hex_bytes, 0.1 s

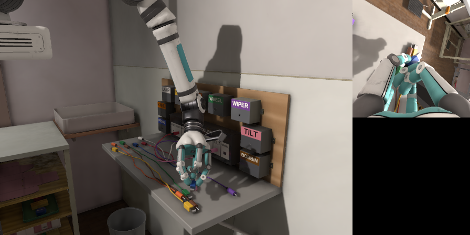R 44 354 666, -4 75 -66, -100 -8 -2, 13, tips 0 -14 148, -20 6 98, 9 14 147, -6 11 146, 9 3 130. Base. Camera 415, 0 24 97, 100 2 0

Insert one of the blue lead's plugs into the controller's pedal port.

8148D079489481075AFFF800800800800800800800800800800800800800800800800800800
